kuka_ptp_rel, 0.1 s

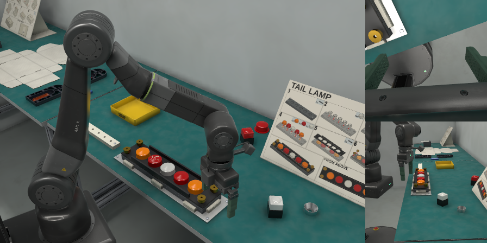R joints 26 28 92 0 60 -26, 431 -254 144, 0 0 -100, 0 -100 0, 110. Torso joints 410. Base. Camera -16 -863 902, 41 73 -55, 86 -50 -2

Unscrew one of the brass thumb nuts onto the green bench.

SET_base({forward 16.9, left -14.0, turn_left 3.10})
